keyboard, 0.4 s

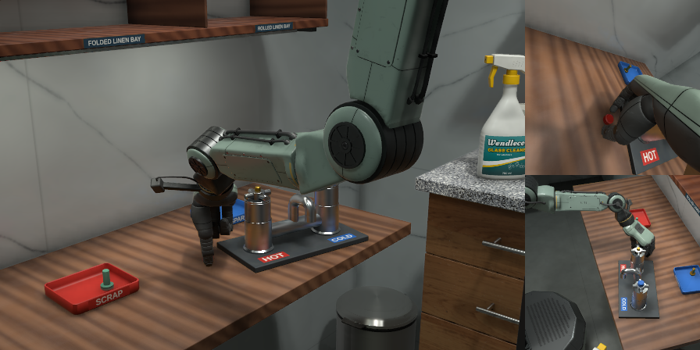R -111 497 1147, 0 100 0, -6 0 100, 19, tips 20 29 148, 20 83 150, 8 52 89, -13 49 80. Camera 517, 0 29 96, 100 1 0

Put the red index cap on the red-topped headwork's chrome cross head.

> f1 x6 thumb 0 4 0 index 0 -5 0
